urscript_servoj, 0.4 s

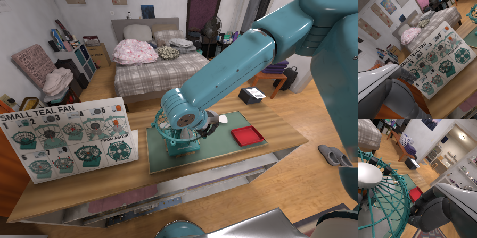R joints 131 16 -124 124 96 -96 168, 401 -182 195, 2 -9 -100, 31 -95 9, 5, tips 15 37 124, 24 56 125, 6 57 125. L joints -6 64 69 138 89 -111 24, 301 426 317, 0 0 -100, -100 0 0, 96, tips 15 12 123, 21 -106 124, 4 -106 125. Torso joints 273. Base. Head -14 46. Camera 160 -20 549, 68 -17 -72, -25 -97 0
servoj([2.2795, 0.2869, -2.1666, 2.1662, 1.6757, -1.6795, 2.9307]) # right
rq_move(242) # right
set_thumb([0.015, 0.037, 0.124]) # right
set_index([0.024, 0.056, 0.125]) # right
set_middle([0.006, 0.057, 0.125]) # right
servoj([-0.1009, 1.1098, 1.1990, 2.4037, 1.5572, -1.9400, 0.4246]) # left
rq_move(0) # left
set_thumb([0.015, 0.012, 0.123]) # left
set_index([0.021, -0.106, 0.124]) # left
set_middle([0.004, -0.106, 0.125]) # left
set_torso([0.273])
set_base([0.000, 0.000, 0.0000])
set_head([-0.2501, 0.7993])

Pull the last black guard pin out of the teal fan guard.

servoj([2.3477, 0.3125, -2.1125, 2.1445, 1.7405, -1.7299, 2.8582]) # right
rq_move(255) # right
set_thumb([0.016, 0.049, 0.120]) # right
set_index([0.023, 0.050, 0.123]) # right
set_middle([0.005, 0.052, 0.122]) # right
servoj([-0.1014, 1.1100, 1.1975, 2.4032, 1.5558, -1.9389, 0.4241]) # left
